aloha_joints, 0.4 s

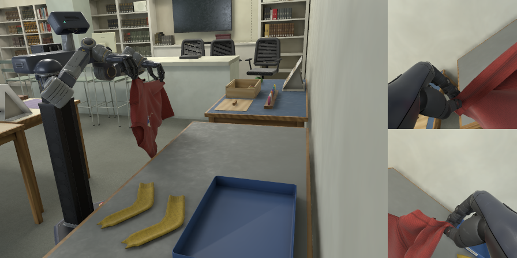R joints 41 95 -48 122 56 -99 60, 464 -113 395, 45 7 -89, 89 11 45, 0, tips 15 39 124, 21 50 125, 7 50 126, -12 47 122, -28 49 109. L joints 78 89 -55 138 62 -88 59, 413 255 313, 37 5 -93, -92 -10 -37, 2, tips 16 -35 125, 22 -52 126, 8 -52 127, -13 -47 121, -27 -49 109. Torso joints 548. Base. Camera 1170 -1325 599, -32 89 -32, 95 32 -5
[1.362, 1.548, -0.953, 2.403, 1.086, -1.535, 1.038, 0.02, 0.016, -0.035, 0.125, 0.022, -0.052, 0.126, 0.008, -0.052, 0.127, -0.013, -0.047, 0.121, -0.027, -0.049, 0.109, 0.710, 1.662, -0.834, 2.131, 0.972, -1.721, 1.052, 0.00, 0.015, 0.039, 0.124, 0.021, 0.050, 0.125, 0.007, 0.050, 0.126, -0.012, 0.047, 0.122, -0.028, 0.049, 0.109, 0.548, 0.000, 0.000, 0.000]

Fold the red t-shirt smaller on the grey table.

[1.310, 1.437, -1.170, 2.369, 0.917, -1.454, 1.004, 0.00, 0.019, -0.071, 0.108, 0.019, -0.031, 0.116, 0.005, -0.039, 0.120, -0.013, -0.047, 0.121, -0.027, -0.049, 0.109, 0.741, 1.594, -0.944, 2.161, 0.916, -1.719, 1.090, 0.00, 0.019, 0.070, 0.108, 0.019, 0.032, 0.116, 0.005, 0.040, 0.121, -0.012, 0.047, 0.122, -0.028, 0.049, 0.109, 0.547, 0.000, 0.000, 0.000]
